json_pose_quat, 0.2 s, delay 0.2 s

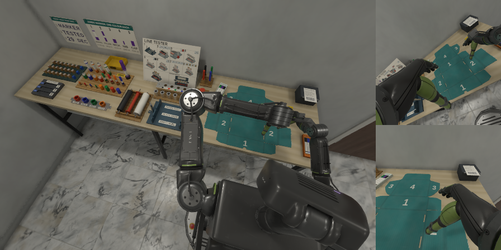R 609 -183 921, 16 55 -82, 96 -26 1, 96, tips 15 -12 123, 21 106 124, 4 106 125, -13 107 122, -28 104 102. L 427 -17 1124, 0 -1 -100, -100 0 0, 96, tips 15 12 123, 21 -106 124, 4 -106 125, -13 -107 122, -28 -104 102. Base. Camera -34 202 1783, 47 15 -87, 27 -96 -2
{"right": {"position": [0.609, -0.183, 0.921], "rotation": [0.181, -0.757, -0.580, -0.241], "gripper": 0.096, "thumb": [0.015, -0.012, 0.123], "index": [0.021, 0.106, 0.124], "middle": [0.004, 0.106, 0.125], "ring": [-0.013, 0.107, 0.122], "little": [-0.028, 0.104, 0.102]}, "left": {"position": [0.427, -0.017, 1.124], "rotation": [0.004, 0.705, -0.709, 0.002], "gripper": 0.096, "thumb": [0.015, 0.012, 0.123], "index": [0.021, -0.106, 0.124], "middle": [0.004, -0.106, 0.125], "ring": [-0.013, -0.107, 0.122], "little": [-0.028, -0.104, 0.102]}, "base": [0.000, 0.000, 0.000]}

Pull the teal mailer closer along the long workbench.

{"left": {"position": [0.441, -0.036, 1.120], "rotation": [0.060, 0.681, -0.729, 0.036]}}
